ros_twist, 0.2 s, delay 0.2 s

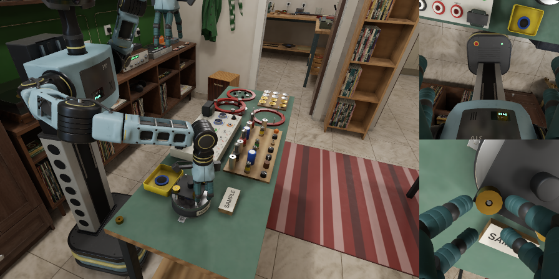R 590 -273 103, 0 -1 -100, -33 94 -1, 29, tips 19 -23 131, 19 22 131, -19 20 130, -19 -19 130. L 412 0 510, 0 0 -100, 0 -100 0, 112, tips 19 66 131, 19 -66 131, -19 -66 131, -19 66 131. Base. Camera 702 -811 680, -14 82 -56, 98 19 3

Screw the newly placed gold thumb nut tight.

right_twist: {linear: {x: 0.000, y: 0.000, z: 0.000}, angular: {x: 0.01, y: 0.00, z: 0.24}}
right_gripper: {position: 0.007}
right_thumb: {thumb_x: 0.000, thumb_y: 0.018, thumb_z: -0.005}
right_index: {index_x: 0.000, index_y: -0.035, index_z: -0.010}
right_middle: {middle_x: 0.000, middle_y: -0.028, middle_z: -0.012}
right_ring: {ring_x: 0.000, ring_y: 0.034, ring_z: -0.009}
left_twist: {linear: {x: 0.000, y: 0.000, z: 0.000}, angular: {x: 0.00, y: 0.00, z: 0.00}}
left_gripper: {position: 0.112}
left_thumb: {thumb_x: 0.000, thumb_y: 0.000, thumb_z: 0.000}
left_index: {index_x: 0.000, index_y: 0.000, index_z: 0.000}
left_middle: {middle_x: 0.000, middle_y: 0.000, middle_z: 0.000}
left_ring: {ring_x: 0.000, ring_y: 0.000, ring_z: 0.000}
cmd_vel: {linear: {x: 0.000, y: 0.000}, angular: {z: 0.00}}
